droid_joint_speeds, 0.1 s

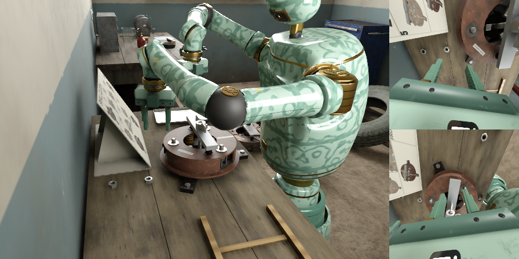R joints 130 31 -104 116 -97 97 -70, 422 -99 231, 1 0 -100, -86 -52 -1, 40. L joints 101 23 -77 86 134 -129 8, 548 104 197, 0 0 -100, -98 18 0, 56. Torso joints 246. Base. Camera 530 916 582, -11 -89 -44, -99 11 2

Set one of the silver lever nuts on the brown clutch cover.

[0.15, 0.72, -0.22, 0.48, -0.12, 0.06, -0.74, 0.64, 0.00, 0.00, 0.00, 0.00, 0.00, 0.00, 0.00, 0.49, 0.000, 0.000, 0.000, 0.00]
